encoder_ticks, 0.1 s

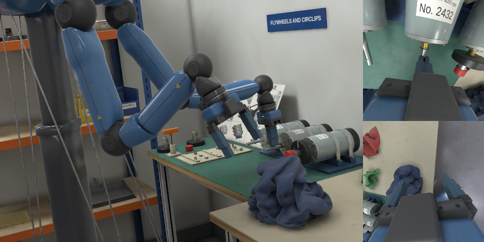R joints 12 6 125 0 -105 33, 506 -306 260, 43 -9 -90, -65 -72 -24, 94. L joints 16 23 75 4 -93 20, 578 340 100, 10 -4 -99, 57 -81 9, 3. Torso joints 753. Camera 595 -1547 562, -19 97 -18, 98 17 -11
2184,2114,3473,2047,853,2421,94,2225,2306,2901,2089,993,2277,3,753

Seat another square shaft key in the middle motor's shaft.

2184,2115,3472,2047,854,2422,94,2225,2307,2893,2089,999,2277,0,753
